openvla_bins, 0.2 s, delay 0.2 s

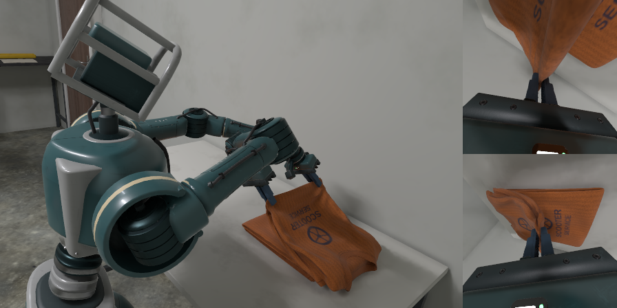R 122 146 1086, 49 83 26, -61 12 78, 7. L 300 103 1233, 61 69 38, -61 11 78, 8. Base. Camera 1491, 8 -93 -37

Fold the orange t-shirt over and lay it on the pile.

123 133 139 126 129 125 13 123 133 138 126 129 126 10 128 128 128
